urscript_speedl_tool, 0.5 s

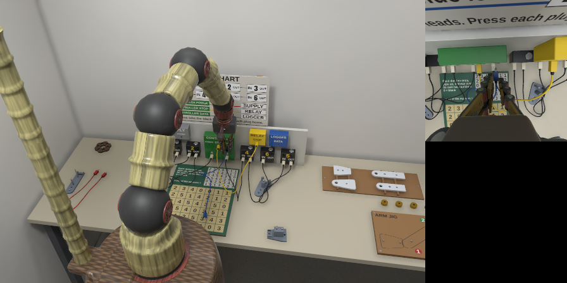R 1 1123 1329, 3 99 17, 98 0 -19, 12. Base. Camera 1264, -3 63 77, 100 5 0

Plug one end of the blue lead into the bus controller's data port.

speedl(in_tool([0.004, 0.000, 0.021, 0.00, 0.00, 0.00]), a=5)
rq_move(255)
set_base([0.000, 0.000, 0.000])
